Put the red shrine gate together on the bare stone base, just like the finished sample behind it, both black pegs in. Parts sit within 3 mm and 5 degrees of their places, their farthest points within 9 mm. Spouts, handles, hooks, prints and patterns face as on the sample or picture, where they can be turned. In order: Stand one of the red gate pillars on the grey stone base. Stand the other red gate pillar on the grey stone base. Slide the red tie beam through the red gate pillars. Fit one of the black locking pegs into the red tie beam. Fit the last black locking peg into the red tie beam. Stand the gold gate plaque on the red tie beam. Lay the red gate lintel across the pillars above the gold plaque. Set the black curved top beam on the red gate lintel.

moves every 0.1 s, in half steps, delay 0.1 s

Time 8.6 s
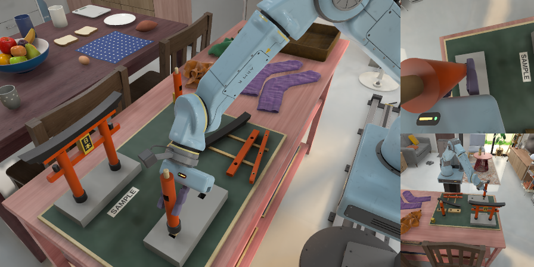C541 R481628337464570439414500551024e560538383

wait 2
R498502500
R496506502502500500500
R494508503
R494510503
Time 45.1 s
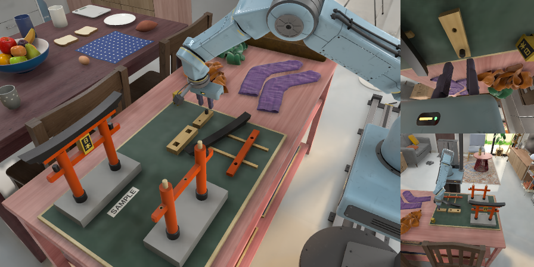C541 R503648455511598517415500553028e551554404

R502514502500500500497
R505528506502500500496
R505534508
R507530505
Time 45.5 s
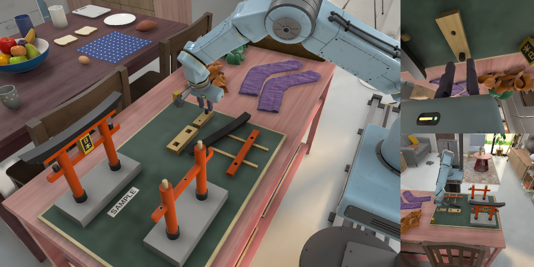C541 R503652456511598518415500553024e550556404

R506524503
R506516501
R504508500
hold
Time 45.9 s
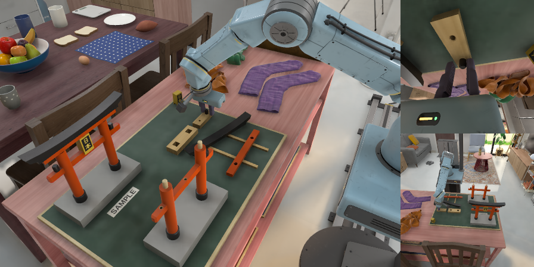C541 R505657457511598518415500553024e549558405

hold
R500500500500500500476
hold
hold
hold
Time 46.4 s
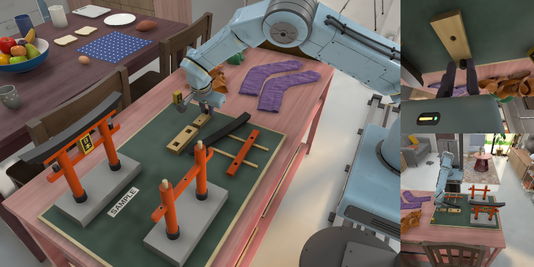C541 R505657457511598518415500553017e549558405

hold
hold
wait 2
R498476496
R497452488
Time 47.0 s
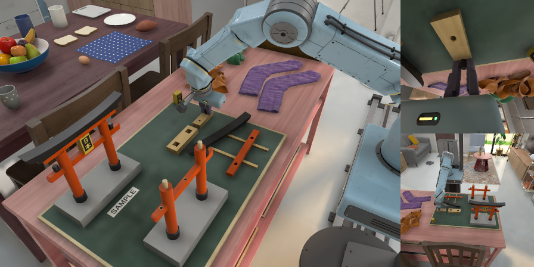C541 R505657457511598518415500553012e549558405

R491442457
R484450425
R480454408
R482454405
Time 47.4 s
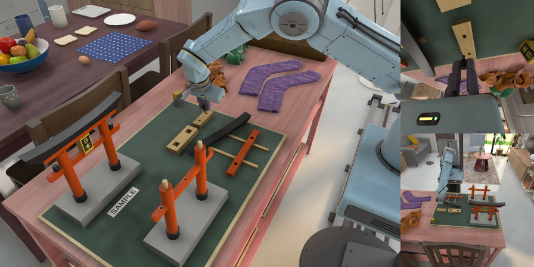C541 R503647448511598518415500553012e552551398

R482456403
R482456405
R480456404
R482456405
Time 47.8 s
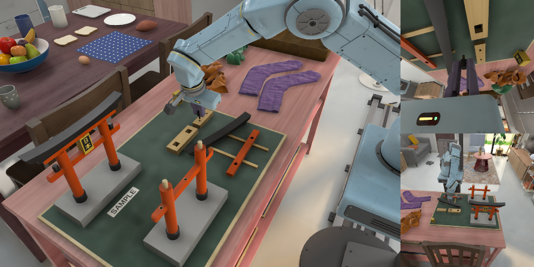C541 R499637427511598518415499553012e555545384

R480456404
R480456406
R480456404498500500500
R482456405
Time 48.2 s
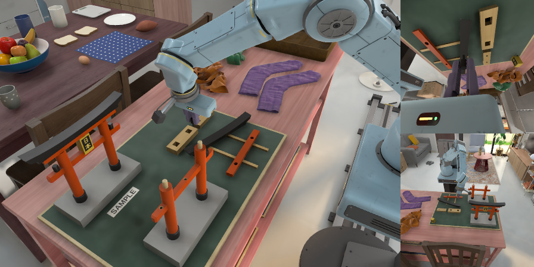C541 R494627406511598518415499553012e558541372

R482456405
R480456404
R480456406
R482456405
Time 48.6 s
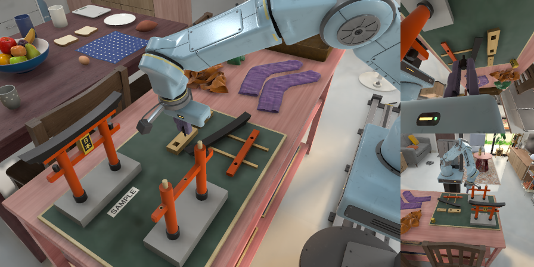C541 R490617385510598517415499553012e561540363

R482456405500498500500
R480458406
R480458404
R480460404
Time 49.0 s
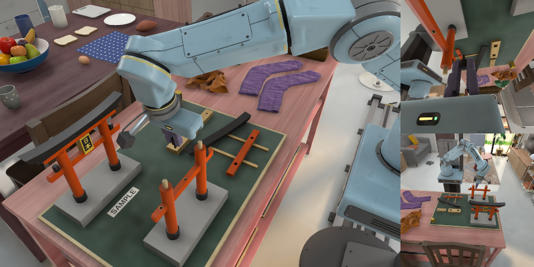C541 R486607365510598517415499553012e561543355

R482466409
R481474418
R484488425
R487510435
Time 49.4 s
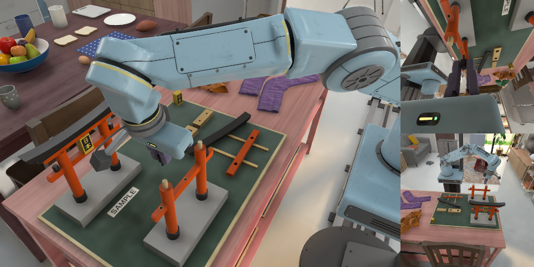C541 R481600345510598518415499553012e557553349

R488526441
R490550465
R497570490
R505566506
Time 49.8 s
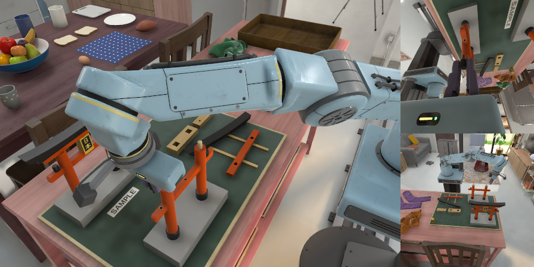C541 R479605333510598518415499553012e552565346

R507550509
R505528508
hold
hold
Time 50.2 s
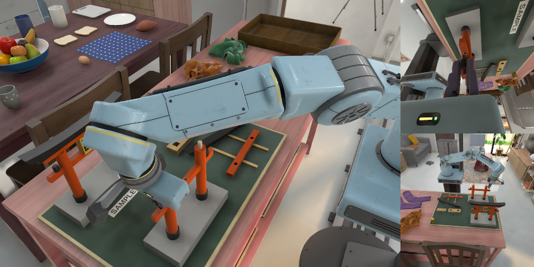C541 R480616334510598517415499553012e554562344

hold
hold
R500502502498500500500
R501504506498502502500
R503506508498502502500
